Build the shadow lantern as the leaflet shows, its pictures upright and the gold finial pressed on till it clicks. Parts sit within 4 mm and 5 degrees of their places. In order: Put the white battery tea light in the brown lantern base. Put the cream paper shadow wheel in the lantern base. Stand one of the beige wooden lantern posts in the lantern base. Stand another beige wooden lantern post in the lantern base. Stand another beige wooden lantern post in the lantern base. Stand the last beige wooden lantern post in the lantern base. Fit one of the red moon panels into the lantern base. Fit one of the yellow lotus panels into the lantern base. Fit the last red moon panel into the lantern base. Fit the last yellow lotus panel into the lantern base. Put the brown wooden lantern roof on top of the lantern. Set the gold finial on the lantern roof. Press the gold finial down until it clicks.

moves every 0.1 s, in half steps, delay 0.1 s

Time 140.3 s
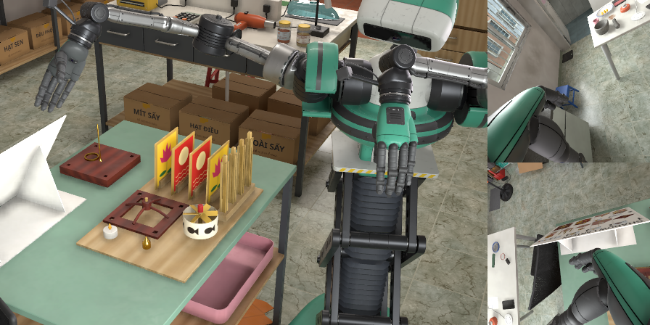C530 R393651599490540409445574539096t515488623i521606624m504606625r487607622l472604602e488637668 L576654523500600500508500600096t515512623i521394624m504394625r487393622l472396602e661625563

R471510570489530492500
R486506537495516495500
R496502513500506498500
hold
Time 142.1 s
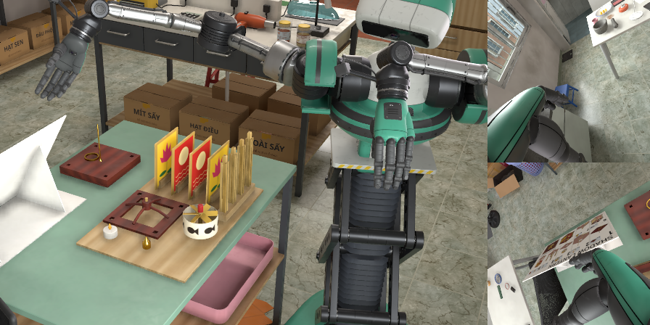C530 R385654621471534410459580544096t515488623i521606624m504606625r487607622l472604602e489638677 L575654528500600500508500600096t515512623i521394624m504394625r487393622l472396602e660625568

B490499500
B491500500
B492500500
B493499500
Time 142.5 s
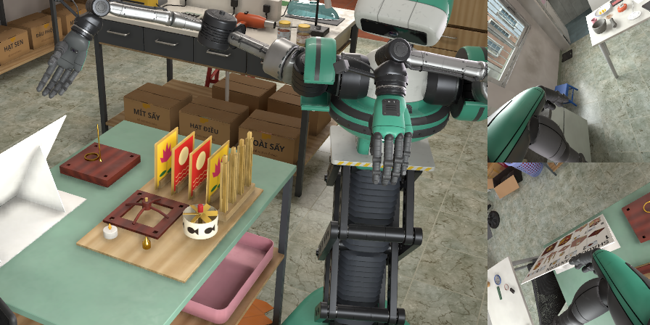C530 R385654625471534410459580543096t515488623i521606624m504606625r487607622l472604602e489638681 L575654532500600500508500600096t515512623i521394624m504394625r487393622l472396602e661625572

B494499500
hold
hold
hold
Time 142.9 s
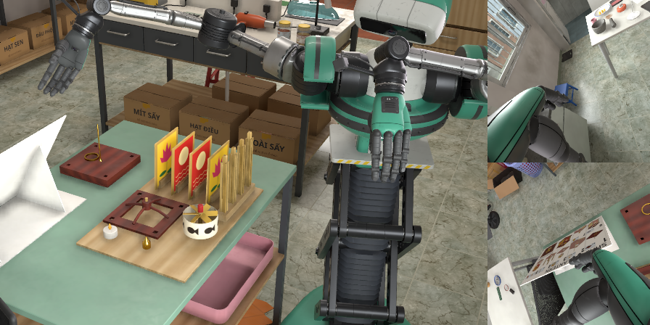C530 R385654627471534410459580543096t515488623i521606624m504606625r487607622l472604602e489638684 L575654535500600499508501600096t515512623i521394624m504394625r487393622l472396602e661625575

hold
hold
hold
hold
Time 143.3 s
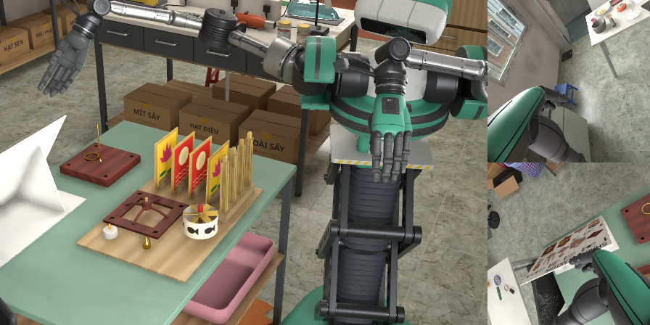C530 R386654626471534410459580543096t515488623i521606624m504606625r487607622l472604602e489638684 L576654534500600500508500600096t515512623i521394624m504394625r487393622l472396602e661625575

hold
hold
hold
hold
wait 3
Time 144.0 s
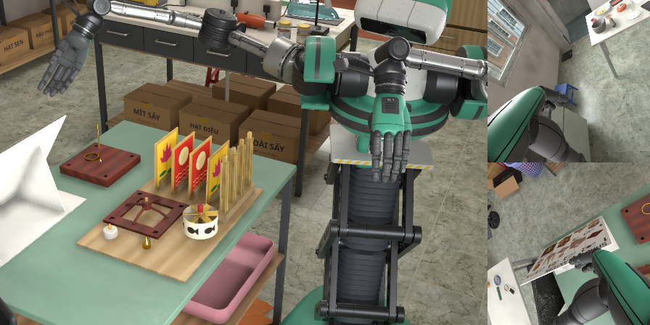C530 R386654627471534410459580543096t515488623i521606624m504606625r487607622l472604602e489638684 L575654534500600500508500600096t515512623i521394624m504394625r487393622l472396602e660625575

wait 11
Rr500498500
Ri501500500m501500500r500475500l501490505
Ri502500500m502500500r501445484l504460505
Rr502440459l507438484
Ri502500500r502461446l506447457
Rr502487462l503475456
